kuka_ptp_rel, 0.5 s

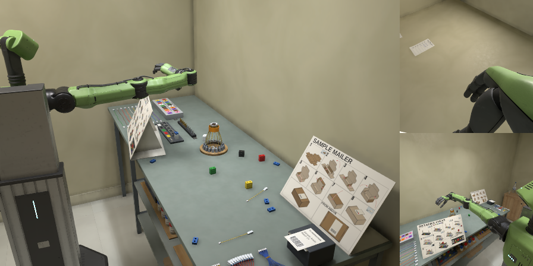R joints 3 92 19 105 73, 345 -660 393, 78 29 -55, 33 55 76, 62, tips 15 9 124, 21 86 125, 4 86 125, -12 86 122. Torso joints 662. Base. Camera -1571 -305 913, 87 -27 -41, -30 -96 -1

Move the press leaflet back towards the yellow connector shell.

PTP_REL {A1 -0.10, A2 -0.02, A3 0.68, A4 -0.69, A5 0.00}
GRIP(62.2)
SET_base({forward 10.3, left -0.1, turn_left -0.39})
